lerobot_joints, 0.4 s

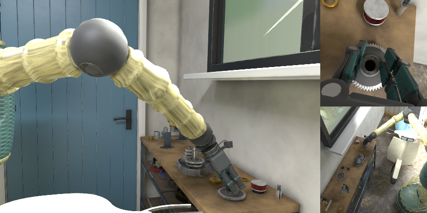R joints 125 73 27 96 58 40 72, 755 -703 44, 51 -28 -81, -49 -87 0, 37. Torso joints 734. Base. Camera -21 -1199 401, 65 76 -9, 76 -65 2
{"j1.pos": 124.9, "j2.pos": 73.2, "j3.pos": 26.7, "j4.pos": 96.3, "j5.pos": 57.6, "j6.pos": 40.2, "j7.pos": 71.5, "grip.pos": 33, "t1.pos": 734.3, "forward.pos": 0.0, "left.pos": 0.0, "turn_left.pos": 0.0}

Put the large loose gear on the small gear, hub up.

{"j1.pos": 129.5, "j2.pos": 71.1, "j3.pos": 27.8, "j4.pos": 100.9, "j5.pos": 60.4, "j6.pos": 45.1, "j7.pos": 69.8, "grip.pos": 23, "t1.pos": 734.5, "forward.pos": 0.1, "left.pos": 0.0, "turn_left.pos": 0.0}
